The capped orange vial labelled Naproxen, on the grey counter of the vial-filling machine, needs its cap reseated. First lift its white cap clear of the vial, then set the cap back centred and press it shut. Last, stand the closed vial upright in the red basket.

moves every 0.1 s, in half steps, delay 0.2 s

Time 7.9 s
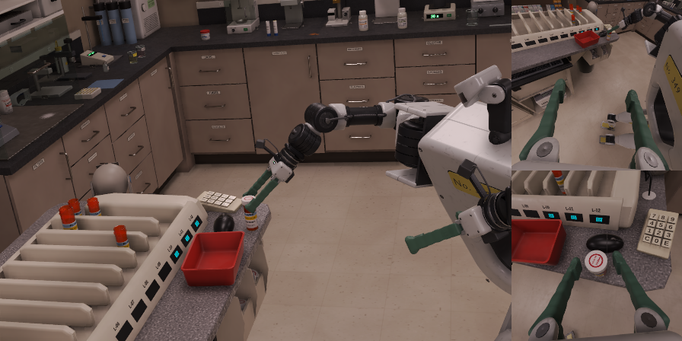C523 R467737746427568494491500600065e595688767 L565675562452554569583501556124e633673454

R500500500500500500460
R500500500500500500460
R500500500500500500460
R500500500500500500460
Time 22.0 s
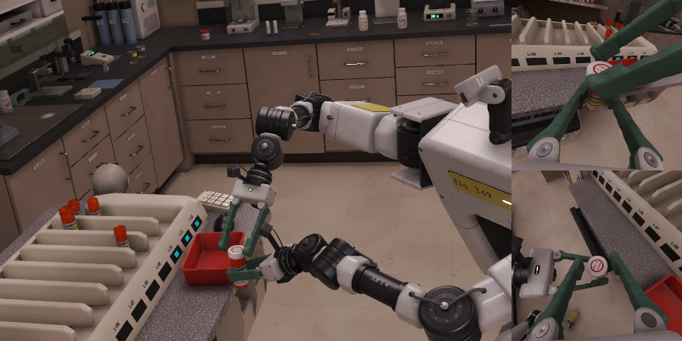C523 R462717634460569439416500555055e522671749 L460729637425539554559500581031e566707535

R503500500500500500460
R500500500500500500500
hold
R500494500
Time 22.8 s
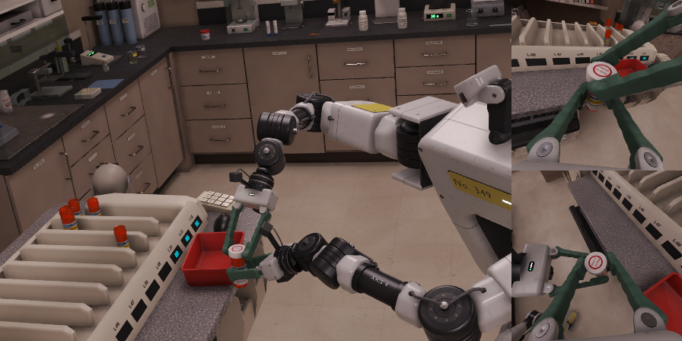C523 R462716634460568439416500555040e522671749 L460728637425539554559500581031e566707535

hold
L499508499500500500525
hold
hold
hold
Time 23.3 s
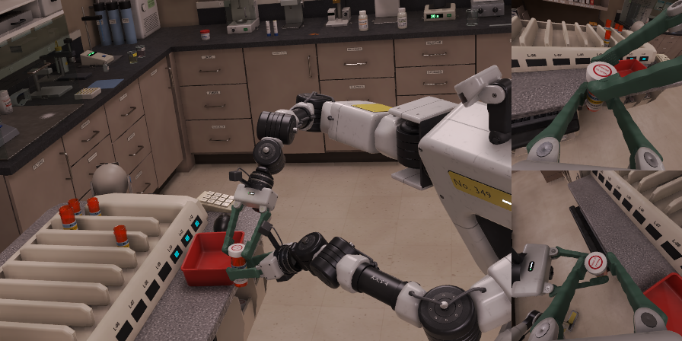C523 R462716634460568439416500555040e522671749 L460728637425538554559500581031e566707535

hold
hold
hold
hold
L501500501
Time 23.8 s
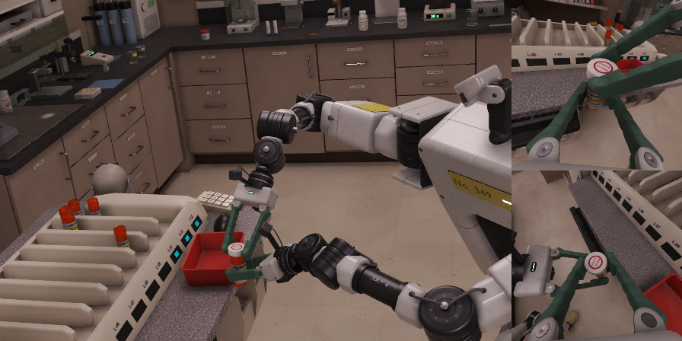C523 R462715634460568439416500555040e522671749 L460729637425539554559500581048e566707535

hold
hold
L507496496
L517492488
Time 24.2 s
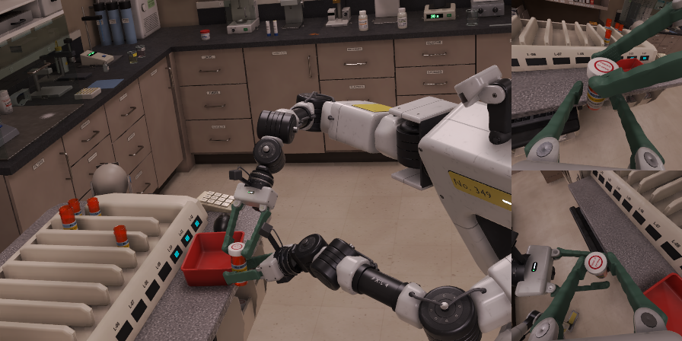C523 R462715634460568439416500555040e522671749 L460729637425539554559500581056e566707535

L531484477
L545476466
R497500511500502500500 L558470458
R492500526500506500500 L565468454
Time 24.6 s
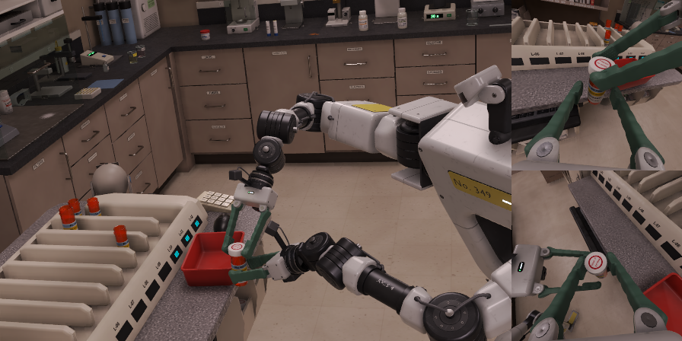C523 R462715634460568439416500555040e522671749 L467725632425538554559500581056e568708527

R484500548500512500500 L559470457
R475500571500516500500 L549474464
R468500587500518500500 L535480476
R466502595500520500500e548508531 L522488486
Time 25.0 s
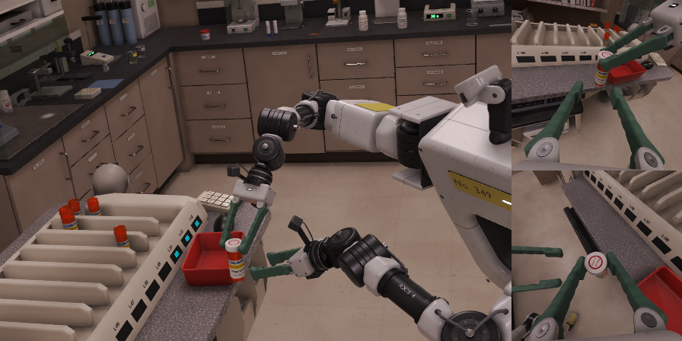C523 R459715644455568442421500561040e529671754 L480719623425538554559500581056e572709514

R464502597500522500500e547512526
R464500597501522501500 L500500497
R464500597503522500500
R466502595501522499500
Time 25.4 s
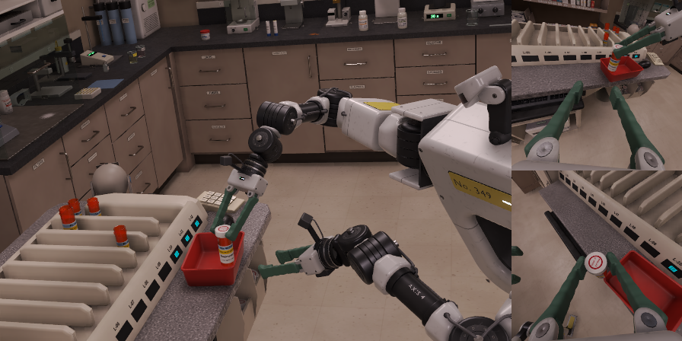C523 R452715662448568448430500571040e537673759 L483717621425538554559500581056e573709512

R468500589500520500500
R473500580501518501500e527510512
R479500555501514501500e514510505
R488500533500508500500e509500503 L500500500e500506503
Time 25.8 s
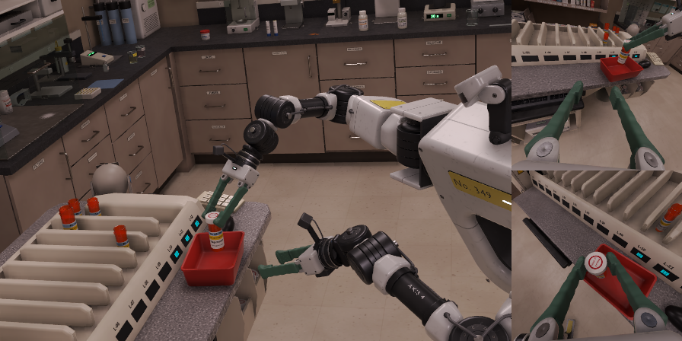C523 R444715685440568458443500582040e547674763 L483717621425539554559500581056e573709512

R495502514500504500500
hold
R500498500
hold
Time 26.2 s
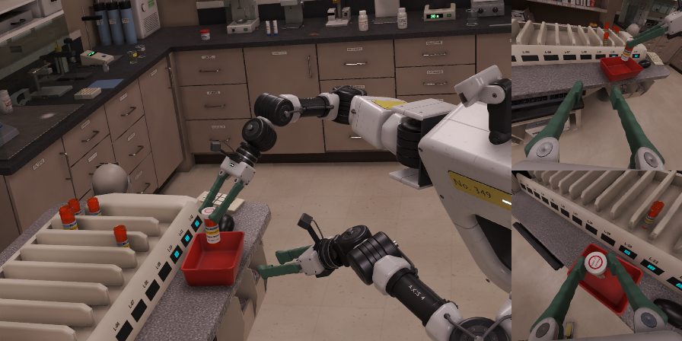C523 R442715689438568461446500584040e549674764 L483717621425538554559500581056e573709512

R500502500
R500512500
R500528500
R500552500
R500570500
